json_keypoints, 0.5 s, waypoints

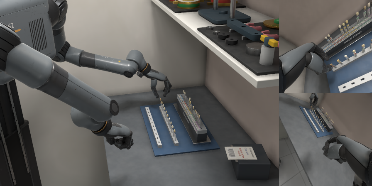R 442 -18 158, 1 0 -100, 46 89 0, 0, tips 36 77 95, 30 110 121, 6 41 65, -13 37 59. L 373 549 95, 6 4 -100, -81 -58 -8, 24, tips 23 -29 124, 25 -64 125, 6 -76 125, -15 -76 121. Base. Camera 890 -783 804, -38 81 -44, 91 41 -4
{"right": {"points": [441.1, -18.0, 277.5, 437.5, -27.0, 157.5, 446.6, -9.2, 157.5], "thumb": [35.6, 77.0, 94.8], "index": [29.5, 110.1, 120.9], "middle": [5.6, 40.5, 64.6], "ring": [-13.0, 37.4, 59.4]}, "left": {"points": [365.6, 543.8, 214.6, 355.2, 536.0, 93.2, 391.2, 561.9, 96.6], "thumb": [23.4, -29.1, 124.4], "index": [25.1, -64.3, 125.1], "middle": [5.6, -75.8, 124.8], "ring": [-15.2, -76.1, 121.1]}, "base": [0.0, 0.0, 0.000]}

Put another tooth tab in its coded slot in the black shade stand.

{"right": {"points": [441.3, -18.1, 277.4, 437.6, -27.0, 157.4, 446.8, -9.3, 157.4], "index": [29.4, 110.1, 120.9], "middle": [5.6, 40.3, 65.0], "ring": [-12.8, 37.3, 59.4]}, "left": {"points": [366.9, 543.5, 174.2, 356.6, 535.8, 52.8, 392.4, 561.5, 56.2], "thumb": [23.3, -29.2, 124.5], "index": [25.1, -64.2, 125.1], "middle": [5.6, -75.4, 124.8], "ring": [-15.7, -76.1, 121.1]}}
